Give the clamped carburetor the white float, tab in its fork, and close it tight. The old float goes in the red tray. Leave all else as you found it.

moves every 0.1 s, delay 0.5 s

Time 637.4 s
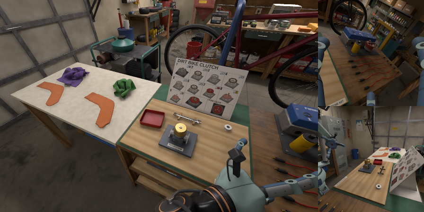C544 R565582277592506539539501408142t500418647i571541647m429541647e546513210

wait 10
B504503500
B515510500
B527518500
B534522501
B532520501
B521513500
hold
hold
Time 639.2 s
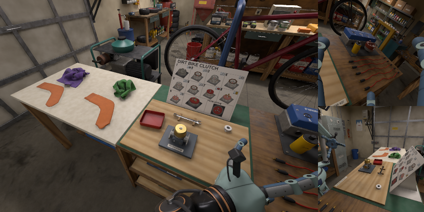C544 R565582277592506539539502408142t500418647i571541647m429541647e546513211

hold
hold
hold
hold
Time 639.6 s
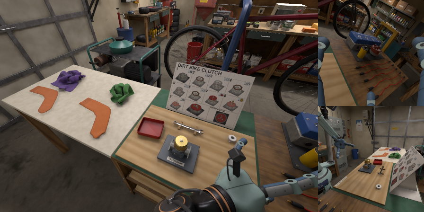C544 R565582276592506539539501408142t500418647i571541647m429541647e545513209

hold
hold
R500501500501500501500
R501502500503501502500
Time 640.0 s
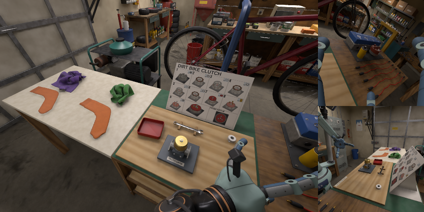C544 R565582277592506539539501408142t500418647i571541647m429541647e546513210

R501503500505502504500
R501504500507502507500
R502506500509502509500
R502507500512504510500
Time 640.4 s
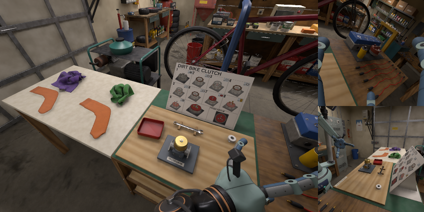C544 R565582277592506539539501408142t500418647i571541647m429541647e546513210

R502508500514505512500
R502510501517506514500
R502511500519507515500
R501512500521509516500
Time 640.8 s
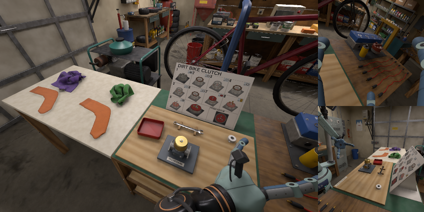C544 R565583277592508538537508408142t500418647i571541647m429541647e546513210

R501513501523510518500
R501514501525512519500
R500514501527514520500
R498514502528516521500
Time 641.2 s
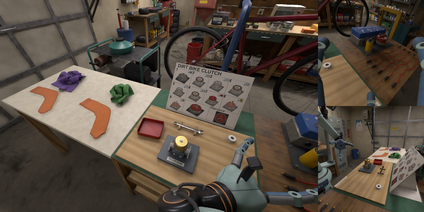C544 R566587277592518534527535410142t500418647i571541647m429541647e546513209

R497514502530518522500
R496515503532521523500
R495515504533523523500
R493513505533524523500
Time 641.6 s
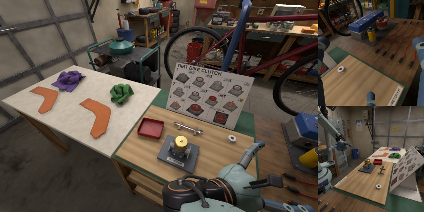C544 R567594277591531529500568426142t500418647i571541647m429541647e546513209

R492513506534527523500
R491512508534530524500
R489511509534532524500
R489509510533534524500
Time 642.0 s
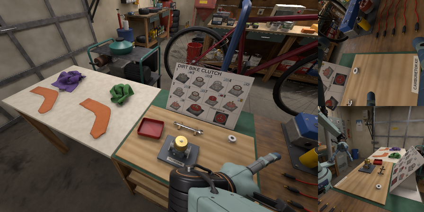C544 R566601277585548523460586468142t500418647i571541647m429541647e547513208

R488508512533535524500
R487505514532537525500
R486503515530537525500
R486502516529538525500
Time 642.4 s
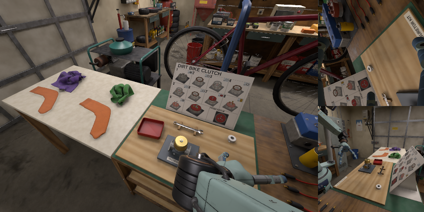C544 R562607280574565520433567531142t500418647i571541647m429541647e548512207

R485500518528539525500
R485498519526538525500
R484497519524537525500
R483496520522536525500
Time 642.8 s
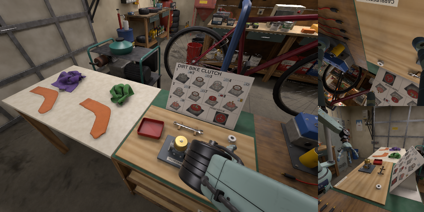C544 R556611285558579521450514586142t500418647i571541647m429541647e548512206

R482495521521535525500
R481494521519533525500
R482494519516531525500
R482493519515529525500
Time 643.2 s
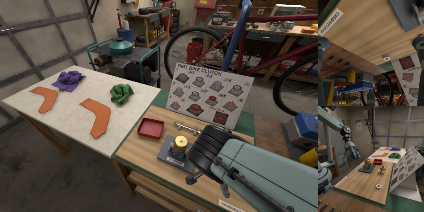C544 R549611293541587527509466594142t500418647i571541647m429541647e548512205

R482492519513527524500
R483492517511525523500
R484492516510524523500
R485492515509522521500
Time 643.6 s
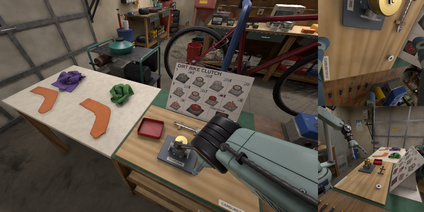C544 R542610301527589536561455565142t500418647i571541647m429541647e548512205

R486492513508520520500
R488492512506517518500
R490492510505515516500
R491494509505512514500
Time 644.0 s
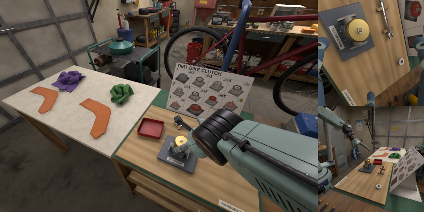C544 R533606310511587547596478518142t500418647i571541647m429541647e548512206

R492495507504510512500
R495495506502508510500
R496496505502506508500
R497498503501504505500
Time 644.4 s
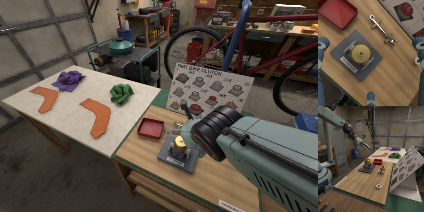C544 R526603316502583555599507487142t500418647i571541647m429541647e548512207

R498499501501502502500
hold
R500499500500500500500
hold
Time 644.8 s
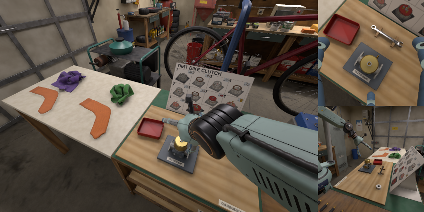C544 R523600320496580560592526472142t500418647i571541647m429541647e548513207

hold
Rt500508500i493496500m507496500
Rt500512500i490494500m510494500
Rt500511500i490495500m510495500
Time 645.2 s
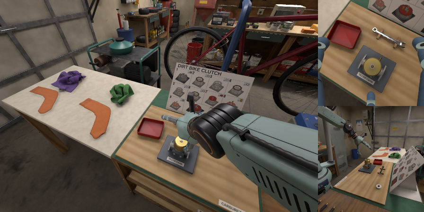C544 R522599321495579562590531468142t500418647i571541647m429541647e548513207

Rt500508499i491495499m509495499
Rt500506500i491495500m509495500
Rt500505500i491494500m509494500
Rt500506500i490494500m510494500
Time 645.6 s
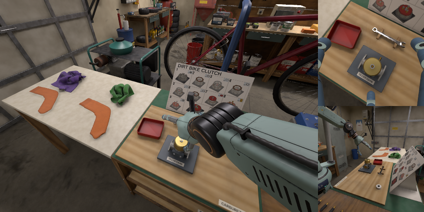C544 R522599321495579561590531468137t500423647i566538647m434538647e548513207

Rt500507500i490494500m510494500
Rt500508500i490494500m510494500
Rt500508500i490494497m510494497
Rt500508500i490494493m510494493
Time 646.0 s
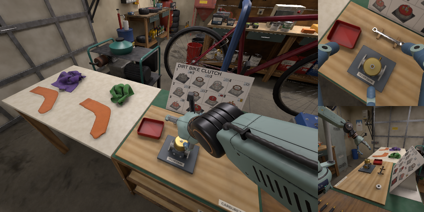C544 R522599321495579561590530468111t500435647i554531647m446531647e548513207

Rt500508500i494497496m506497496
Rt500509499i496498495m504498495
Rt500512494
Rt500507496i498499499m502499499
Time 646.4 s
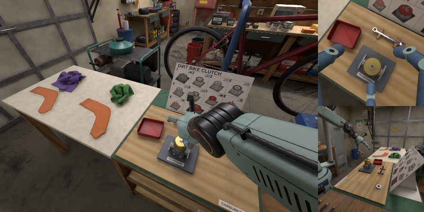C544 R522599321495579561590530468086t500443647i542524647m458524647e548513207

Rt500503501i494497497m506497497
Rt500501499i500500499m500500499
Rt500503498i499500500m501500500
Rt500505496i497498500m503498500
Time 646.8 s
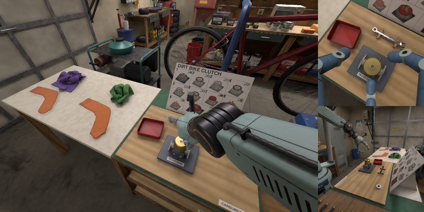C544 R522599321495579561590530468065t500455646i533519640m467519640e548513207

Rt500501497i502501500m498501500
hold
Rt500499498
Rt500500499
hold
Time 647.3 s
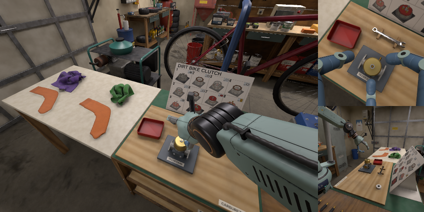C544 R522599321495579561590530468054t500463641i530517638m470517638e548513207

hold
R501509502493501500500t500504497i492495494m508495494
R502517503484501499500t500512494i489494494m511494494
R502523505478500498500i490494496m510494496
R501525505474500498500
R501526504472500498500i495497499m505497499
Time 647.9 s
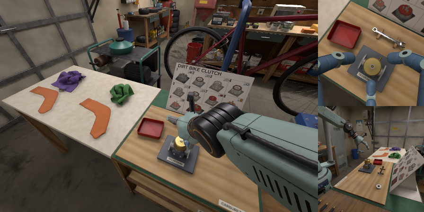C544 R522599321495579561590530468058t500463639i532519638m468519638e548513207

R500525504474500498500t500502500i497498500m503498500
R500522503478500498500t500503500
R501518502484500499500t500504500i499500500m501500500
R501511501491500499500t500505499i497498498m503498498
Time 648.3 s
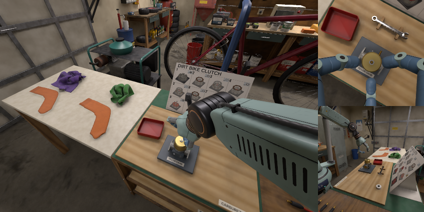C544 R523606321496590544590522463037t500473633i523513633m477513633e546514217

Rt500500499i498499499m502499499
R500500499500500500500t500499500i500500501m500500501
Rt500499501i501501501m499501501
R500501500
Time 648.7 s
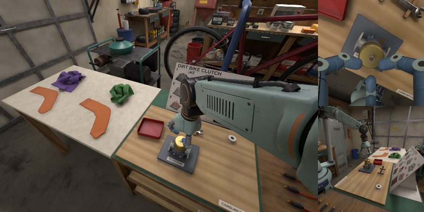C544 R523616322499600508590504457028t500476633i519511633m481511633e541523237

R500506500
R499511500
R499512500
R500511500
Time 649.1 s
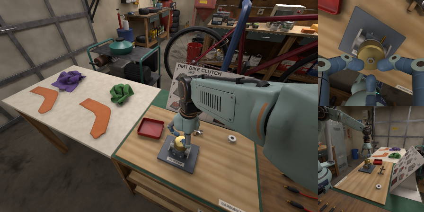C544 R523619322500600500590500457024t500479632i517510632m483510632e541525242

R501509500
R500507500
hold
R500501500
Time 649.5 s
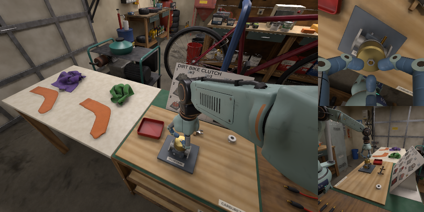C544 R523621322500600500590500457026t500479633i518511633m482511633e540526243

R500501500t500506500i496497500m504497500
hold
Rt500505500i496497500m504497500
Rt500504500i496498500m504498500
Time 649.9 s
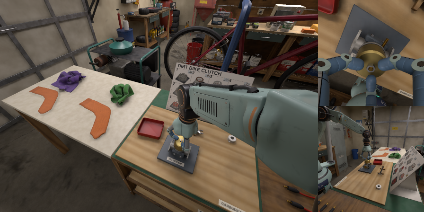C544 R523625322500600500590500457026t500479633i518511633m482511633e540527244

Rt500504500i496498500m504498500
Rt500504500i496498500m504498500
Rt500499500i501500500m504498500
Rt500501499i499499499m501499499
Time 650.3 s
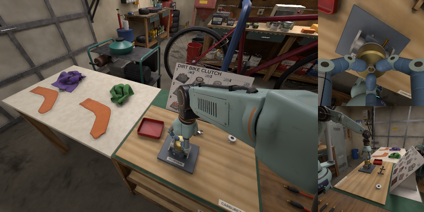C544 R523625322500600500590500457017t500484633i515508632m486508632e540527244

Rt500503498i496497497m503498497
Rt500506496i492496495m505497495
R500501500500496500500t500504498i494497497m504498498
R500500500500478499500m503498498
R500500500500459499500m504498498
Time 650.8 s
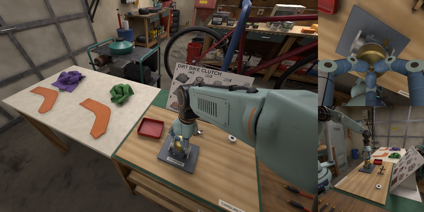C544 R523625322500600500590500457010t500487633i512507633m490506633e540527244

R500501500500450499500t500504498i495496497m505498497
R500501500500448500500t500505497i494495496m506497496
R500501499500446500500
R500501500500448500500i494495495
R500500500500447499500
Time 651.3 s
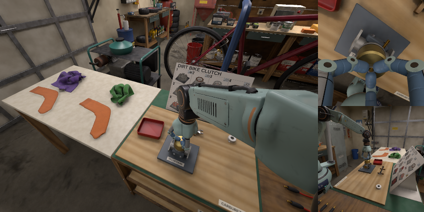C544 R523626322500600500593500463008t500488632i511507632m490506632e540527244

R500500500500448499500
R500501499500447500500
R500501499500447500500
R500500499500447499500
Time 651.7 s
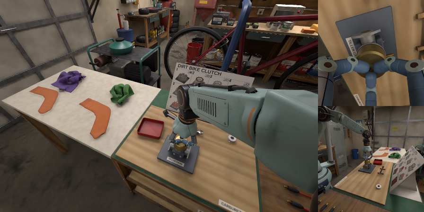C544 R523626322500600500590500544008t500488632i511507632m490506632e540527244

R499500499500448499500
R499501499500448500500
R500501499500447500500
R500501499500447499500
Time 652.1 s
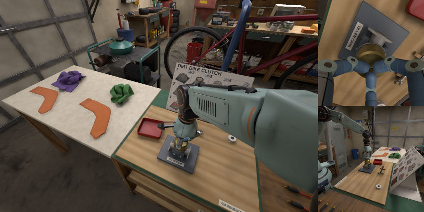C544 R523625322500600500532500595008t500488632i511506632m490506632e540527244

R500501499500447499500
R500501499500447500500
R500501499500447500500
R500500499501448499500
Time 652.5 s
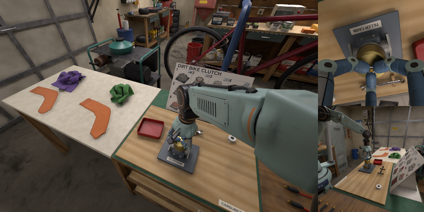C544 R523625322500600500457500590008t500489632i511506632m490506632e540527244

R500500499501448499500
R500501499500448499500
R500501499500447499500
R500501499500447499500
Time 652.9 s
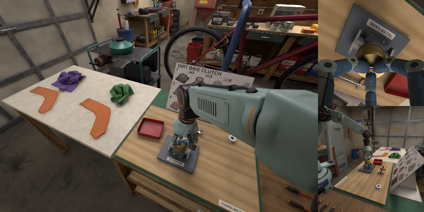C544 R523625322500600500409500541008t500489632i510506632m489506632e540527244

R500501499500448500500
R500501499500448500500i495496496m507497495
R500501499500451499500t500503498i496497497m505498496
R500500499500471499500t500501499i498499499m502499499
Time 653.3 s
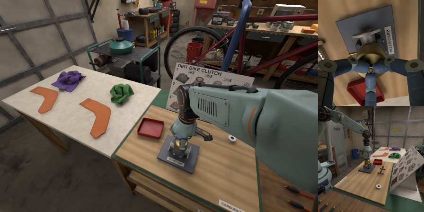C544 R523625322500600500410500457008t500488632i510506632m489506632e540527244

R500500499500495500500t500499500i501501500m499501500
R500501500500523501500t500497500i503502500m497502501
R500501500500544501500t500496500i504503500m496503500
R500500500500553500500i503502500m496502500
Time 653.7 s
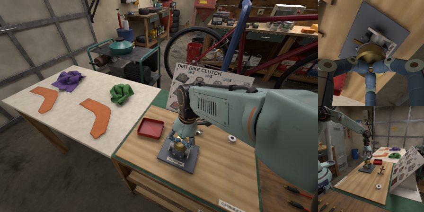C544 R523625322500600500467500406008t500488632i511506631m490506632e540527244

R500500500500554500500t500498500
R500500500500554501500t500499500
R500500500500554501500t500499500i501500501m499501501
R500500500500554500500
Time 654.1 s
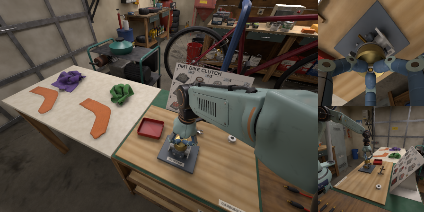C544 R523625322500600500478500402011t500486632i512507632m488506632e540527245

R500500500499555500500
R500500500499554501500i501501500
R500500500500554501500
R500500500500554501500
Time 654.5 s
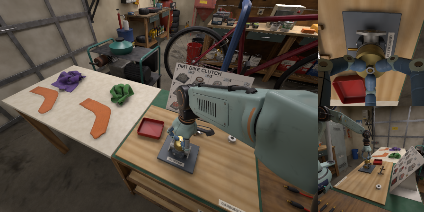C544 R523625322500600500415500448018t500483632i515509632m485508632e540527244

R500500500500554501500
R500500500500555500500
R500500500500554500500
R500500500500554501500
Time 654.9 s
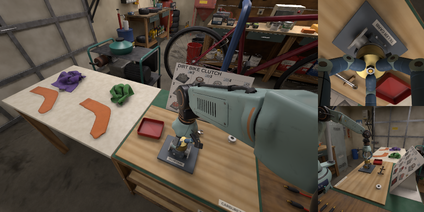C544 R523625322500600500404500527020t500482632i515509632m484509633e540527245

R500500500500553501500
R500500500500555501500
R500500500500555501500
R500500500500554501500
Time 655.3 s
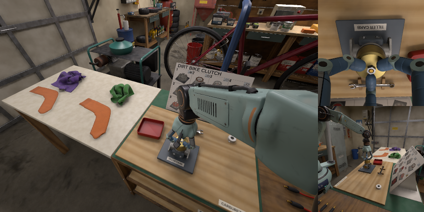C544 R523625322500600500453500588021t500482632i516509632m484509633e540527244

R500500500499555501500
R500500500499554501500
R500500500500554500500
R500500500500554500500
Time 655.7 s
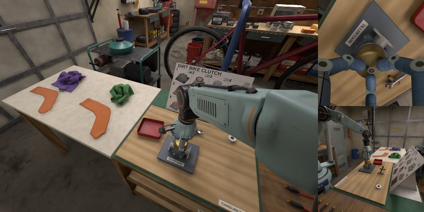C544 R523625322500600500532500595021t500482632i516509632m484509633e540527244

R500500500500554501500
R500500500500554501500
R500500500500551500500
R500500500500532500500
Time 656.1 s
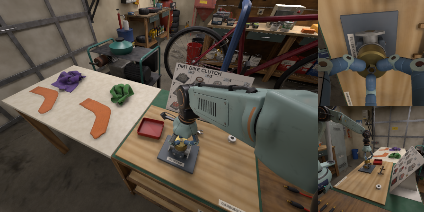C544 R523625322500600500591500543021t500482632i516509632m484509633e540527244

R500500500500511500500
hold
hold
R500500500500502500500t500505500i496498500m504498500
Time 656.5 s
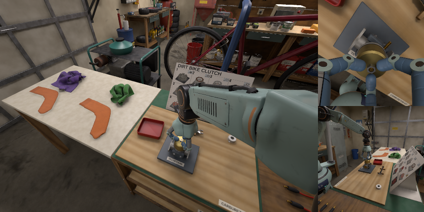C544 R523625322500600500593500464021t500482632i516509632m484509633e540527244

R500500500500503500500
Rt500504500i496498500m504498500
R500500500500496500500t500504500i496497500m504497500
R500500500500477500500t500499500i496497500m504497500
